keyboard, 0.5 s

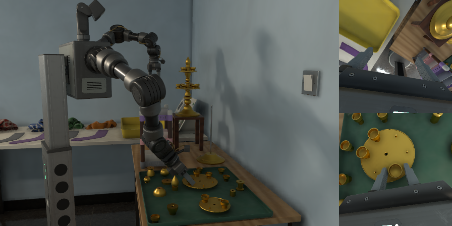R 91 507 1238, 61 77 21, 32 0 -95, 42. L -106 107 2026, 0 100 0, 51 0 -86, 110. Base. Camera 545, 0 16 99, 100 0 0

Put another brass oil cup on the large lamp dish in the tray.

R> a28 r47 s59 e8 z7
